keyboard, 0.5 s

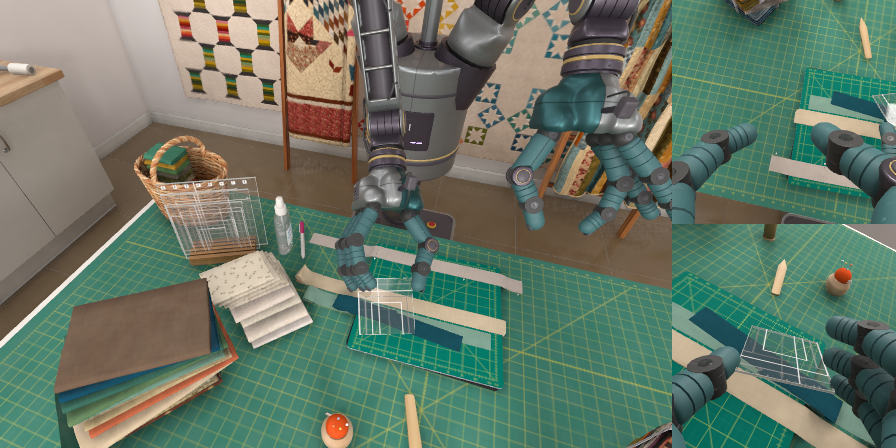R 109 617 483, -1 56 -83, -96 -23 -15, 92, tips 0 -64 232, 37 56 234, 0 56 234, -37 68 235. L 394 445 481, -6 85 -53, -99 0 12, 59, tips 0 45 232, 37 -164 206, 0 -43 234, -37 -164 207. Camera 718, 0 69 72, 100 0 0

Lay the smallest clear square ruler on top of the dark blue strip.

R> f34 w14 k12 q1 x16
